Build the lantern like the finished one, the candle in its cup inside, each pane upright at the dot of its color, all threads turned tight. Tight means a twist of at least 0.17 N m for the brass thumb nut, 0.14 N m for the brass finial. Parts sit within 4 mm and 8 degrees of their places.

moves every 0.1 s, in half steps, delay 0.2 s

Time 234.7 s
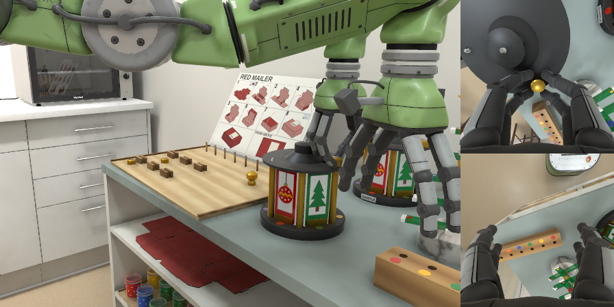C515 R550543365500600500466500594126t518426647i518574647m482574647r482426647e474492363 L551548433500600500598500520011t519514647i518486646m482486647r482513647e474490445

L499498503500392500500
L496498501500392500500
L496498501500392500500e503490501
L496498501500392500500
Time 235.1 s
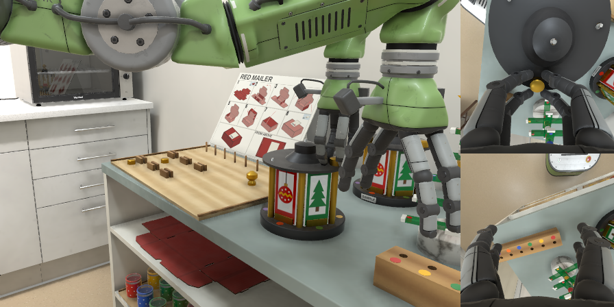C515 R550543365500600500466500594126t518426647i518574647m482574647r482426647e474492363 L551548434500600500544500590012t519514647i518486646m482486647r482514647e474487445

L496498501500394500500
L496498501500394500500
L496498501500392500500
L499498503499392498500
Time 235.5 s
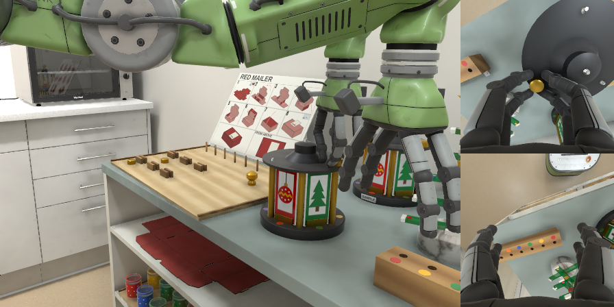C515 R550543365500600500466500594126t518426647i518574647m482574647r482426647e474492363 L551548434500600500466500594012t519514647i518486646m482486647r482514647e474484445

L499498503499392498500
L496498501500392500500
L496498501500392500500
L496498501500394500500
